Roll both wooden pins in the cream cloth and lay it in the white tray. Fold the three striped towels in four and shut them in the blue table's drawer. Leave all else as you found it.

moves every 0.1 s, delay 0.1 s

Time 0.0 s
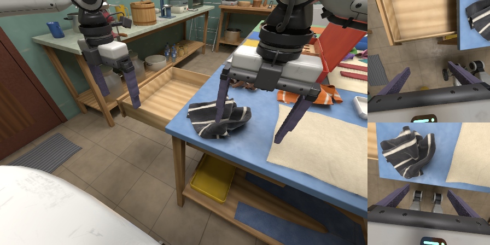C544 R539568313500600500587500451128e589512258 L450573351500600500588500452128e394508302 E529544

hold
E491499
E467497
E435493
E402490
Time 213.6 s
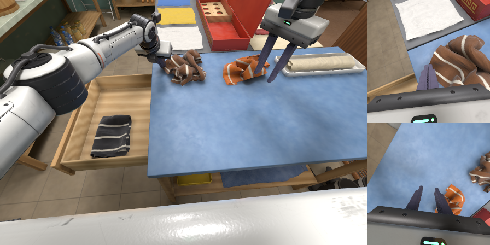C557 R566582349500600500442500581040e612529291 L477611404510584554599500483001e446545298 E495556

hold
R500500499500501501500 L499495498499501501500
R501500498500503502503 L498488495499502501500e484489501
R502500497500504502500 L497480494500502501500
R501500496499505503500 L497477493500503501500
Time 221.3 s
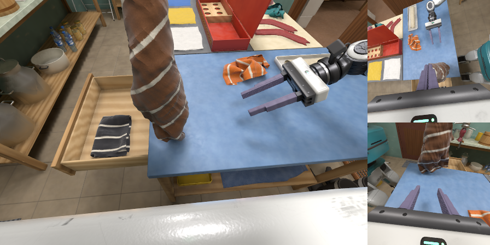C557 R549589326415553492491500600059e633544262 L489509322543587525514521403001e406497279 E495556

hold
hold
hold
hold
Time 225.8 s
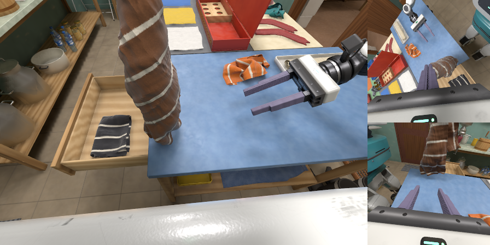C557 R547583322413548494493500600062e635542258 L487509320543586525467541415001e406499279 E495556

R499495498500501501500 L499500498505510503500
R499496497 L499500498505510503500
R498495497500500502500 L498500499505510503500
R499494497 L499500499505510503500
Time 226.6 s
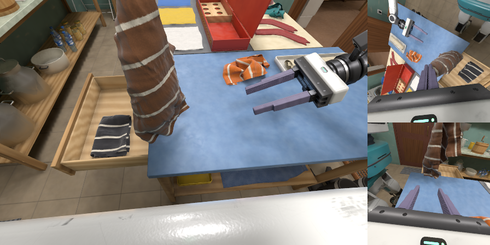C557 R546578319411545495494499600062e636540254 L486508318543587525439549438001e405500280 E495556

R499495497500500501500 L498499498506512504500
R499494496500501502500 L499499498506513504500e498500499
R498494496 L498500498507513504500
R498495497500500501500 L498500497507513503500
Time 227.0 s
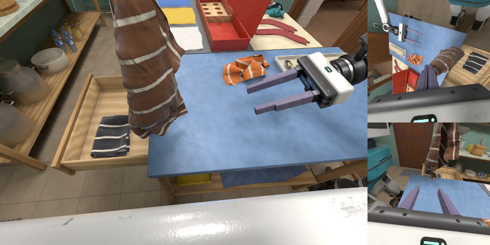C557 R546576318410543496495499600062e637539252 L485508317543587526424550458001e405501280 E495556

R499495497499500502500 L498500498506513503500
R499494497 L498500498506513504500
R499494497500501501500 L499499497506513504500
R499494497 L499499497506512504500
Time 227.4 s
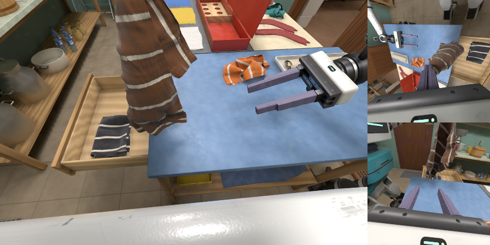C557 R545573316409541496496500600062e637539251 L484508316543587525416549477001e404502281 E495556

R499495496500500502500 L498500498506512504500
R499494496500500502500 L498500499506512503500
R499495497500501501500 L498500499506511503500e495497495
R499494497500501501500 L498500498505510503500e493494492
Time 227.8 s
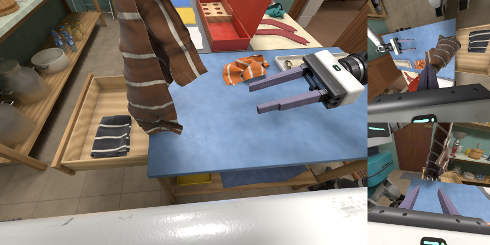C557 R545571315408539497497500600062e638537248 L483508315543587525411545500001e404502280 E495556

R499494497500500502500 L499499497505510503500
R499495497500500502503 L499500498505510503500
R499496497 L499501499505510503500
R498495497500500501500 L499500498505511503500
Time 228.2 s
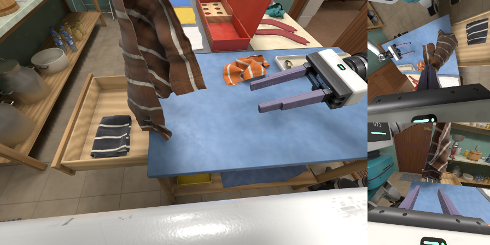C557 R544569313407537497497500600062e638537247 L483508314543587525410540515001e403502279 E495556

R499494497500501501500 L499500498505511503500
R500495498500501501500 L499500498505510503500e498500498
R499496497500500502500 L499500497505510503500
R498495497 L499500498505510503500
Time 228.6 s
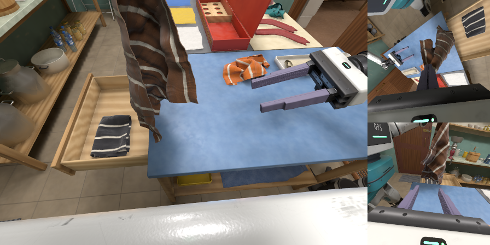C557 R544566312407536498498500600065e639535246 L482508314543587525412534532001e403502279 E495556

R499496497 L499500499505510503500
R499496498500501501500 L499500498505510502500
R499496498 L499500498505510502500
R500496498500500501500 L499500498505510503500
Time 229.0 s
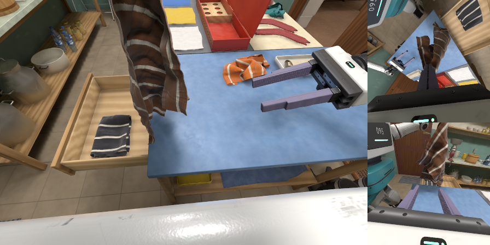C557 R543564311406534499499500600065e639535244 L482508313544586525418527550001e402503280 E495556

R500496498 L499501498505509503500
R499497498500500501500 L499501498504508502500
R499497498 L499500498504508502500
R499497498499501501500 L499500499504508502500
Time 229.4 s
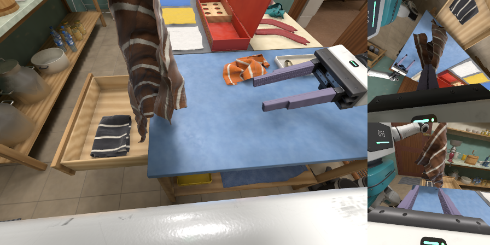C557 R543563310406533499499500600065e639534243 L481508312544586525423521561001e402504280 E495556

R500497498 L500500499503507502500
R500497498500500501500 L499500498503506502500
L499500498503506502500
R499498499 L500500499503506502500
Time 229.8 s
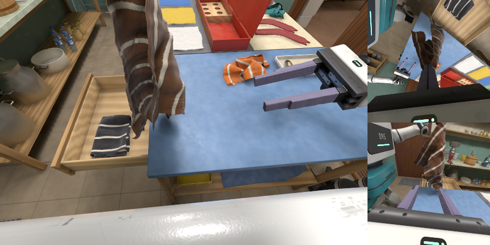C557 R543561309405532499499500600065e639534242 L481508311543586525430515570001e402505280 E495556

R499498499 L500500500502505501500
R500498499500500501500 L500500500501503501500
hold
hold
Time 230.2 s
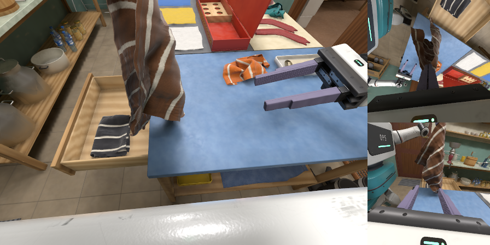C557 R543560309405531499499500600065e639533242 L481508311543587525434512574001e403505281 E495556

hold
hold
hold
hold
